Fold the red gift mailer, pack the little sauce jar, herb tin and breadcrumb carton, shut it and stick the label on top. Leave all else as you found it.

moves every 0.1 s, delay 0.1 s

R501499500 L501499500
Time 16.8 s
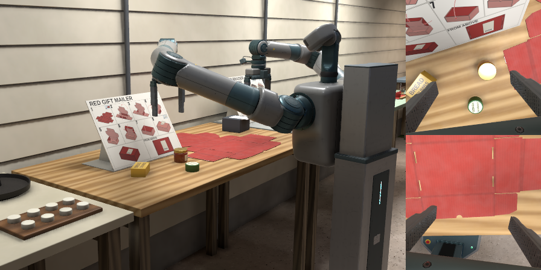C512 R564582815500600500572500569128e639527852 L466580746500600500572500569128e473527663

R501497500 L501497500
R501492500e499494500 L501492500e500493503
R501484499e499486500 L501484500e500485502
R502476499e499478500 L502475499e500477503
R502468499e499474500 L502467499e500473503
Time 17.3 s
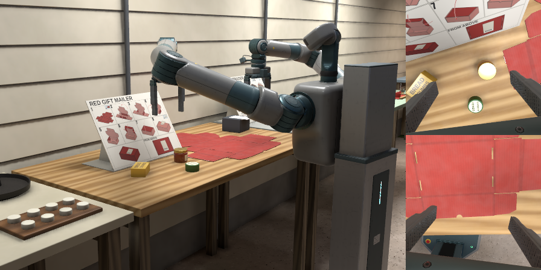C512 R564581815500600500572500569128e639525852 L465579746500600500572500569128e473525663

R502468500e499473500 L502467499e500472503
R501468500e499473500 L501467500e500472503
R501472500e499474500 L501472500e499473503
R501471500e499473500 L501471500e500473503
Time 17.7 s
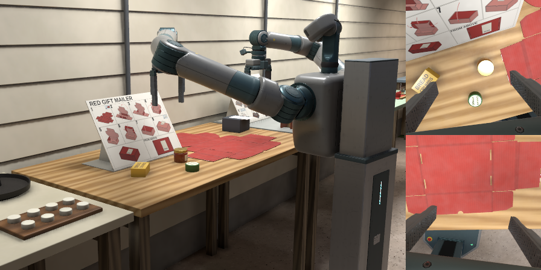C512 R564571815500600500572500569128e639516852 L466569746500600500572500569128e474516663

R501473499e499475501 L502473500e499474503
R501472499e499474501 L502471499e499473503
R502472499e499474501 L502471499e499472503
R501471500e499473500 L501470499e500471503
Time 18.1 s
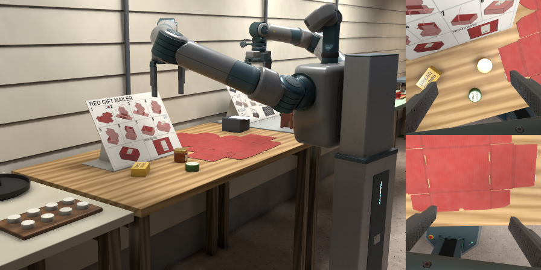C512 R564561814500600500572500569128e639508852 L466559746500600500572500569128e474507663

R502472500e499474500 L501472500e500473503
R501473500e499475500 L501473500e500474503
R501478500e499478501 L501477500e499477502
R501485500e499483502 L501484500e498482502
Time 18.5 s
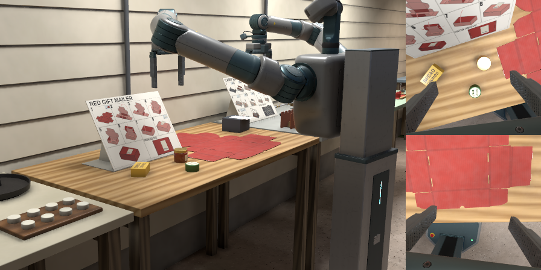C512 R564553815500600500572500569128e639499852 L466550746500600500572500569128e474498663

hold
hold
hold
hold
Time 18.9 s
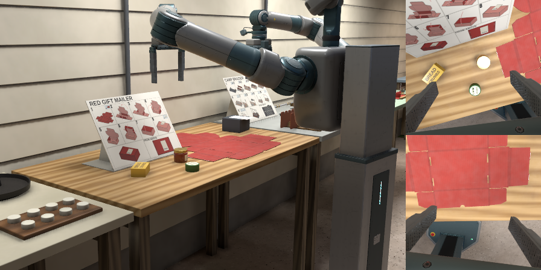C512 R564549815500600500572500569128e639494852 L466547746500600500572500569128e473494663

hold
R502498499 L502498499 B501499501
B506494504
B515486511
B525476518
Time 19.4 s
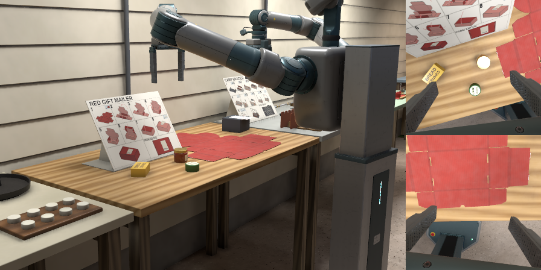C512 R564549815500600500572500569128e639494853 L465547746500600500572500569128e473494663

B535467524
B542460528
B546457532
B546456533
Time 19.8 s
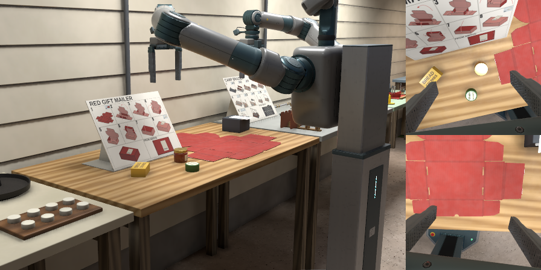C512 R556549829500600500568500574128e629494872 L462547754500600500568500574128e476494672

B545458532
B541462530
B535467525
B527475519
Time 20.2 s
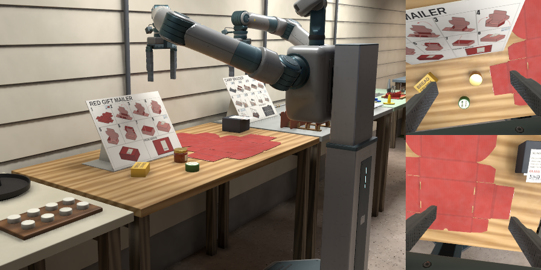C512 R545549846500600500561500579128e612494897 L458547764500600500561500579128e479494683

B517484512
hold
hold
hold
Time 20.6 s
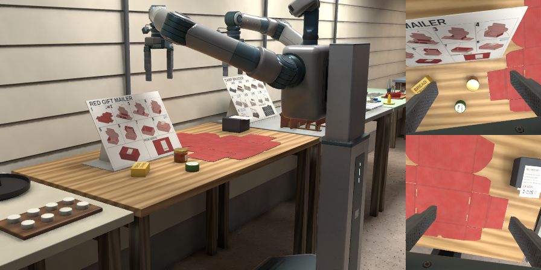C512 R538549856500600499557500582128e604494907 L455547770500600499557500582128e480494688

hold
hold
hold
hold
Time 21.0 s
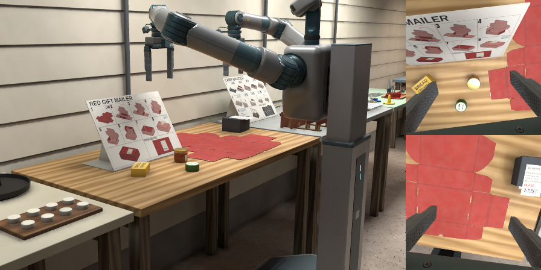C512 R539549854500600500557500582128e604494907 L456547767500600500557500582128e480494688

hold
hold
hold
hold
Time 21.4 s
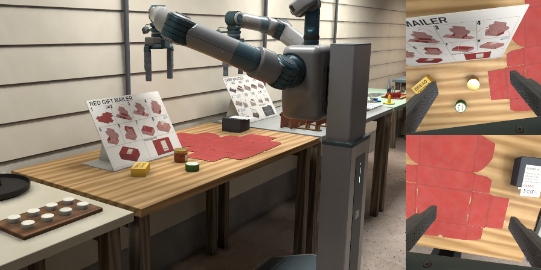C512 R538549855500600500557500582128e604494907 L455547768500600500557500582128e479494688

hold
hold
R501502499499502500484 L505501501500499500500
R501518493495512497500 L520510506500493500500
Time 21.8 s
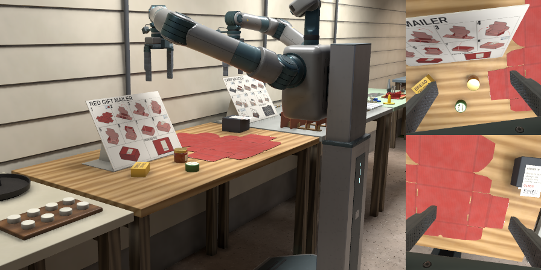C512 R538549855500600500557500582128e604494907 L455547768500600500557500582128e479494688

R499538488490524494479 L537521512500486500500
R498554483485534492500 L551530518501480500500
R497560482483538491483e496539512 L557535521501477500500e498500509
R497562481483539491500e501541513 L560536521501477500500e497498513
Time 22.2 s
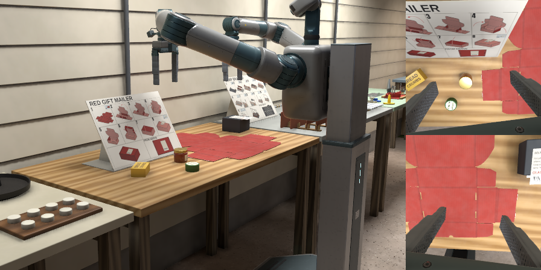C512 R538558852504600491573503569096e603500908 L464552771500600500547500588128e479494688

R498561480483540491484e504542513 L561535520501477500500e497496519
R498561479483540491500e507545513 L561535520501477500500e496496524
R498561480483540491484e511547513 L560535520501476499500e495496529
R497562480483540491500e513548512 L560536520501476499500e495496535
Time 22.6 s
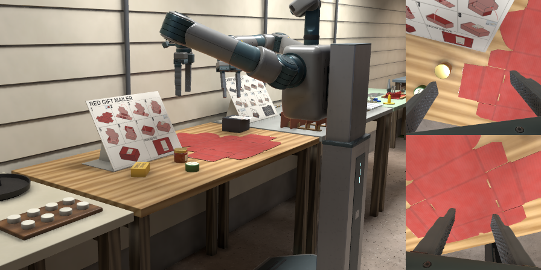C512 R536578846506595470595503530063e603513913 L482564778499600501523500597128e478493693

R497562480483540491484e516548511 L560536520501477499500e495495540
R497562480483539491500e518548510 L560536520501477499500e496496546
R497561480483539491485e519548508 L560536520501477499500e497496552
R497562480483539492500e519547506 L560536520501476499500
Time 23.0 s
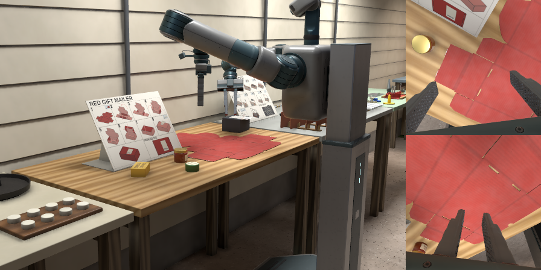C512 R535598839499588452599494487031e608528916 L501576785499600501497499600128e477491705

R497561481484537492496 L559535520501476500500
R498555485487529494500 L559536520501477500500
R499547490491520496500 L559536519501477500500
R500539495 L559536519502477499500e512508576
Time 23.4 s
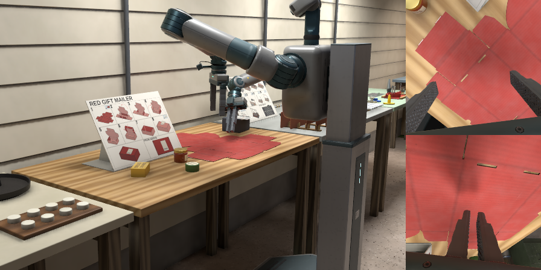C512 R534618833485579440585479451012e613542918 L519587792498600501471498596128e477490725

R500533497 L559536519502476499500
R500522499 L559535520502476499500
L560536519501476499500
L558536520501477499500
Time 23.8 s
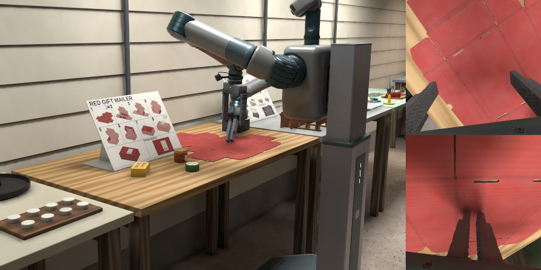C512 R534627832480576438580476445011e615549918 L538599799497600502448497585128e482492750

L557537521501477499500e532531576
L556537520501477500500
L553538518501478500500
L539540513501484500500
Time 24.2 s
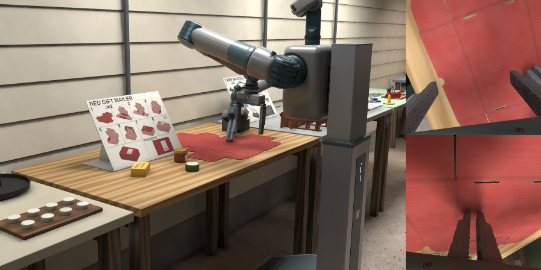C512 R534627832479575438580476445010e615549918 L554610805497600502430497571128e491501776

R501514498502500498500 L524539507501490499500
L510529503
L503516500
hold
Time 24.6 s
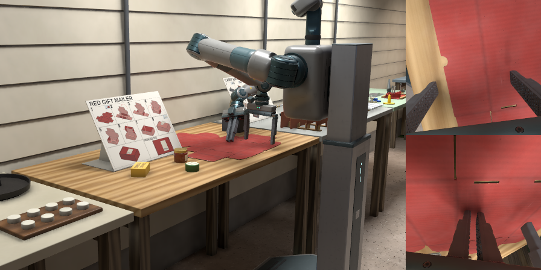C512 R534627832479575438580476445010e615550918 L567624809496600501418496558128e498514789

hold
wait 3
L499499499
L498499499
hold
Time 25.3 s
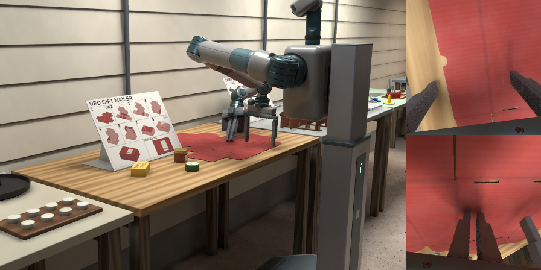C512 R534627832479575438580476445010e615549918 L567625809497600502418496557128e498516790

hold
L499499499
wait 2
L498509500e501505502
R501513498 L496517501e501512503
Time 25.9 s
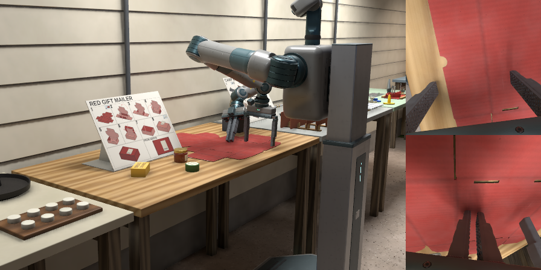C512 R534627832479575438580476445010e615549918 L567625809497600502418496557128e498516789

L495518501
L494512503
L492505504
L490501506
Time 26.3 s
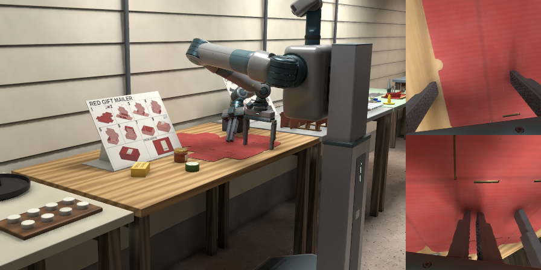C512 R534627832479575438580476445010e615549918 L566630809497600502418496557128e497519790

L490500506
L493498505
L494492504
L493485504
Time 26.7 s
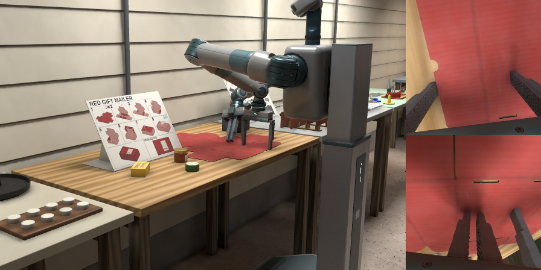C512 R534627832479576438580476444010e615549918 L564630810498600501418498558128e496519788

L492478506
L490475506
L488474508e498473490
L485473510
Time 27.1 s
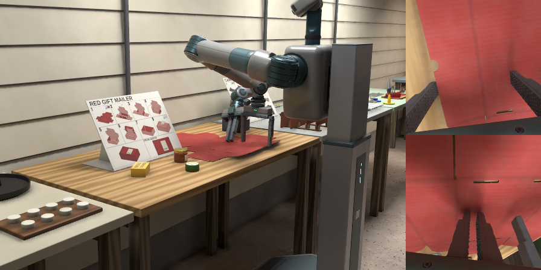C512 R533627833479576438580477444011e615549918 L564625811498600501418498558128e495514786

L482474512
L482478512
L494495504502499502500
L508514494
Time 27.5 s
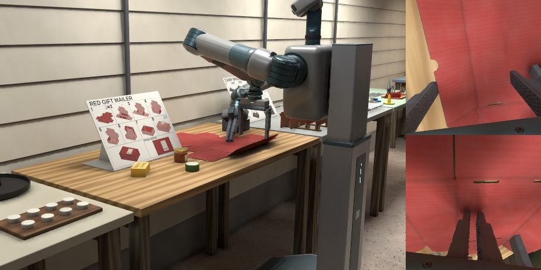C512 R533627833479576438580477444011e615549918 L560616813499600500418499558128e494507782

L521529485
L523532483
L517528487e509524518
L508522493
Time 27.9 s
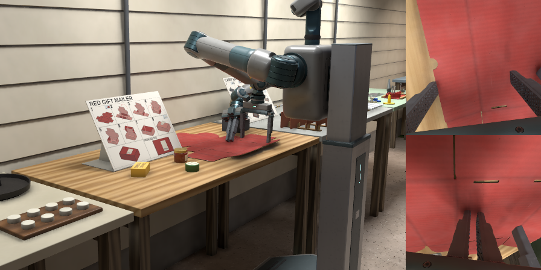C512 R533627833479576438580477444011e615549918 L563623811497600502418496557128e496512787

L497514501501500500500
L489506507501500502500
L486492508504500505500
L487480508506500508487
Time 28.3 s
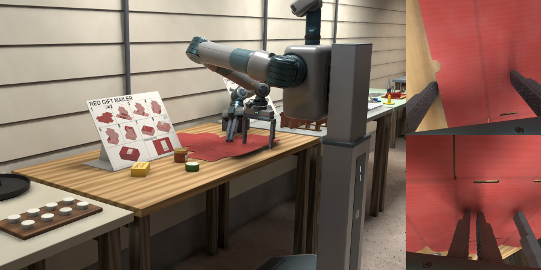C512 R533627833479576438580477444011e615549918 L565628810496600502418496557128e497517789

L489469507508500511500
L485465509510500513479e517463505
L484467510509500513500e518464505
L482472512508500511477e514468501
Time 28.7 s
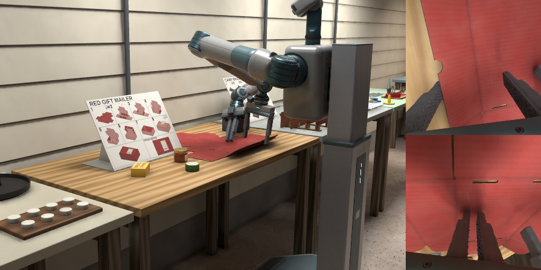C512 R533627833478576439580478444012e615549917 L562620812487599509419484557097e500509790

L482478512
L481485512
L485491509
hold
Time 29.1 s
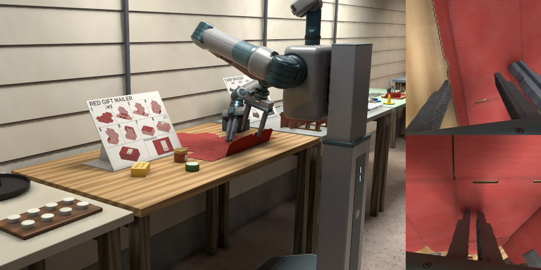C512 R533627833478576438580477444011e615549918 L556613816478596515421473556075e503501789

hold
hold
hold
L492503505499500498483
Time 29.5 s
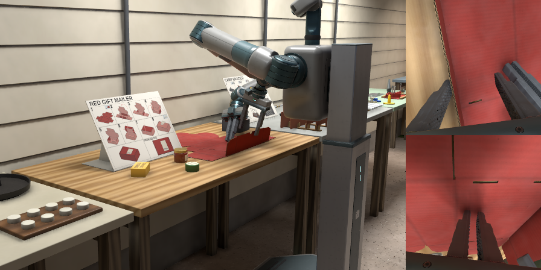C512 R533627833478576438580477444011e615549918 L555612817478596515421473555075e502500788

L485507509497500496472
L480513513495499493500
L479517513494499492500
L483517511495500493500
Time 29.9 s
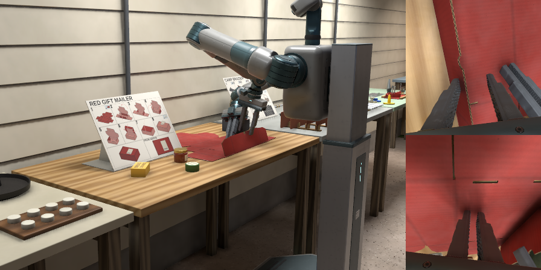C512 R533627833478576438580477444011e615549918 L551615820483598512420479556047e498501785

L487515508497500495500e489512492
L492509504
L497503500499500499504
L509492493
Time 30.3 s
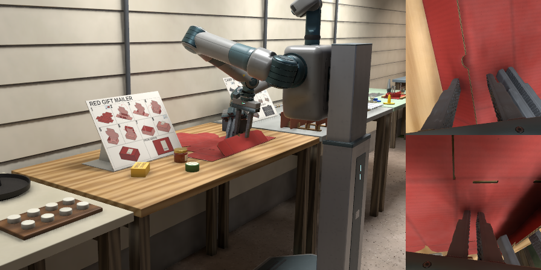C512 R533627833478576438580477444011e615549918 L547618822489599508419486557048e494505781

L520482484500500500506
L534478475499500499500
L541478470498500497500e515485510
L533477475
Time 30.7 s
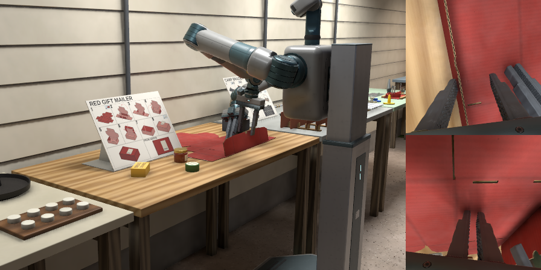C512 R533627833478576438580477444011e615549918 L552615819489599508419487557058e495503782

R502509497501499497507 L519473485
R498494500503499497500 L505469495500500499500
R488479507505499497518 L495468502501500498497
R473474517509498496500e473471495 L479477513504500495500
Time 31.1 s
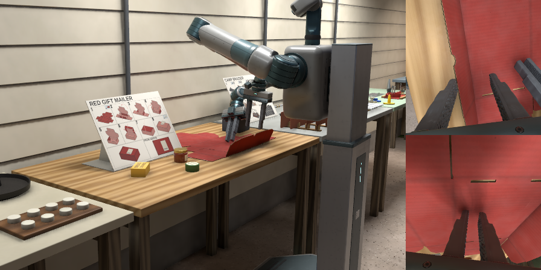C512 R533626833480577439580476444030e615549917 L560605813491599506419489557055e498496782

R459478527513498495518e459469489 L464488524508501491496
R451487533516497494500e448469483 L452501532511501489500
R447494536518497494517 L445510536513501488497e452535442
R445497537518497494500 L443516537514501487500e457541443
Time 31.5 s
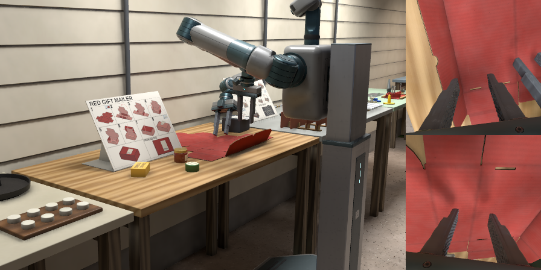C512 R521621841486585449580480443066e604540915 L549601821500599514418492557047e489496769

R445498538518498494517 L444519539514501487497
R445499539518498495500 L444521538514501487500
R445499539519498495517 L444522538514500488497
R445499539519497495500 L444523538514500488500
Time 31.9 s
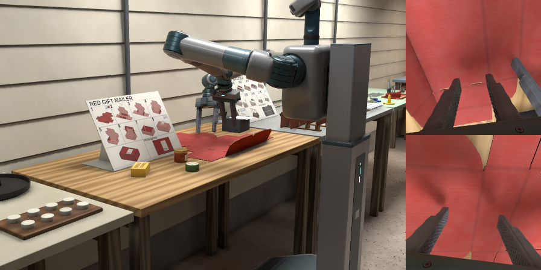C512 R503620854493594466580485442100e587533906 L531607834515595528418496557041e476510752

R445499538519497494518 L445523538514500488497
R445499539519498494500 L446525537514500488500e489558477
R447501538518498495506 L451527534513500489500
R456509531515498496500 L464532525510500492500
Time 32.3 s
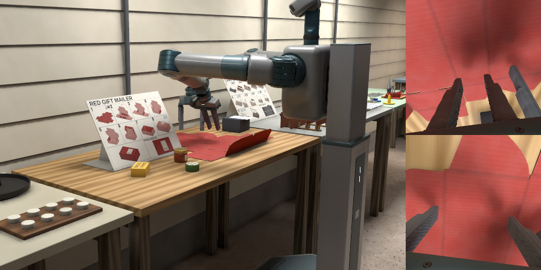C512 R487620865499598483581490442121e569531892 L516614844527588540418499557038e471527742

R469517523512498498500 L480537515
R483516513 L493538507
R493510508 L500535503
R499504503502500500500 L502524501
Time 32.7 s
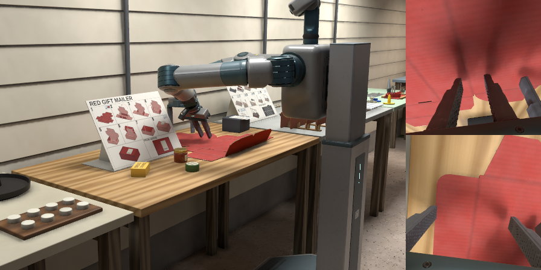C512 R474624873504600497582495443127e556535877 L506627851533582547418500557038e470542740

hold
hold
hold
hold
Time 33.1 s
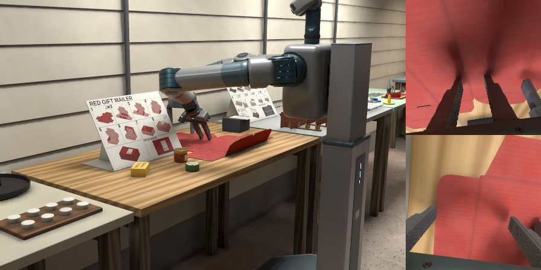C512 R474625873504600498582496443127e554537875 L506628851533581548418500557038e471545740

hold
hold
R501499501
R501499502
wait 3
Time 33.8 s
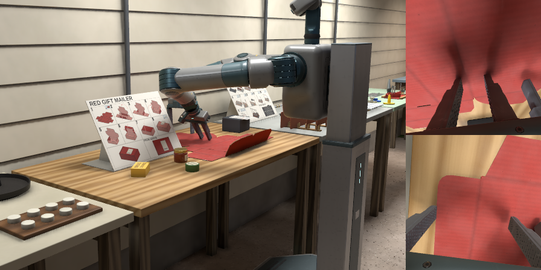C512 R474625874504600498582496443127e554537875 L506628851533581548418500557038e470545739

R495499503500499500500
R490501505
R491509503500498500500
R496518501
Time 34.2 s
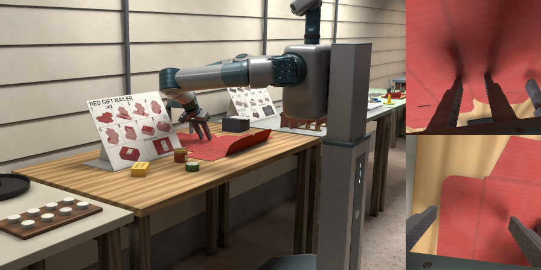C512 R472625874504600498582496443127e553538873 L506628851533581548418500557038e470545739

R502518499
R505512498
R508504496
R511502494
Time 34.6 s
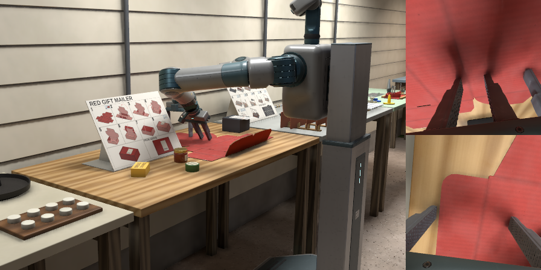C512 R472629874503600499583496444128e552541871 L506628851533581548418500557038e470545739

R510501495
R508499496499500499500
R509493495
R509486495
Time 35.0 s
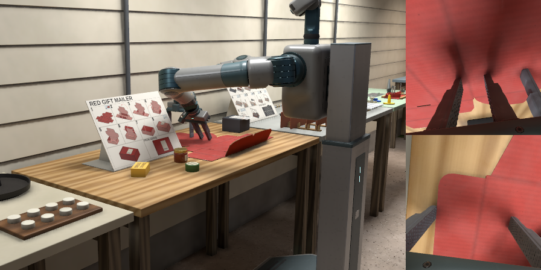C512 R472630874502600499583498444128e554539874 L506628851534581548418500557038e470545739

R511481494
R513478492
R515476490
R517477489
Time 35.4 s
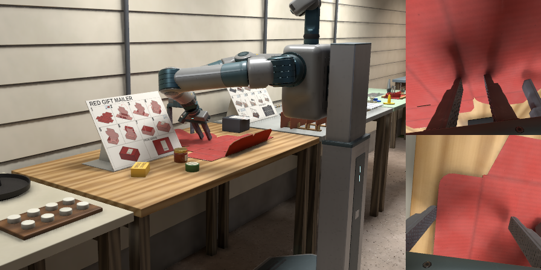C512 R474623873501600500583499444128e556535877 L506628851534581548418500558038e470545739

R520478487
R519483488498500497490
R506499497
R489517508
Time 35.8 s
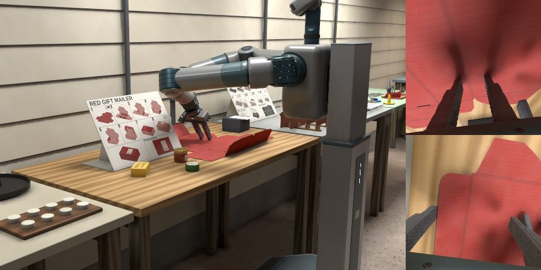C512 R478615870500600500583500444119e559528882 L506628851534581548418500558038e470545739

R480532515
R480536515
R487531510
R494523506499500499492
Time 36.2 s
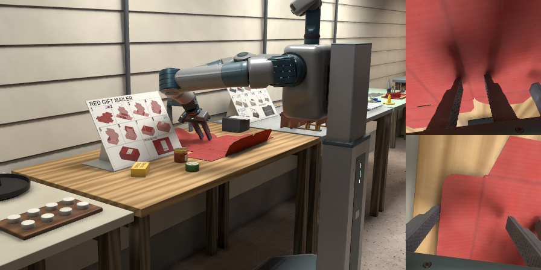C512 R472624874503600498583497444118e554536875 L506628851534581548418500558038e471545739

R502515501
R507507497500500500486
R508496496501500501500
R509488495501500501479
